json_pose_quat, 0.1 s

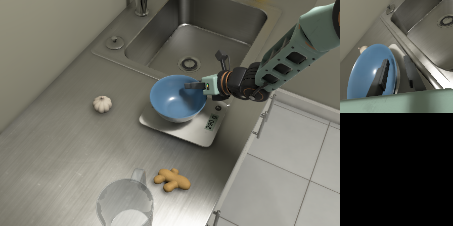R 716 260 64, 64 53 -55, 37 -85 -39, 32. Camera 37 526 875, 58 -18 -79, -29 -96 0
{"arm": {"position": [0.716, 0.260, 0.064], "rotation": [0.263, -0.877, -0.091, -0.392], "gripper": 0.032}}

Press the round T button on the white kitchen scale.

{"arm": {"position": [0.708, 0.254, 0.076], "rotation": [0.263, -0.877, -0.092, -0.392]}}
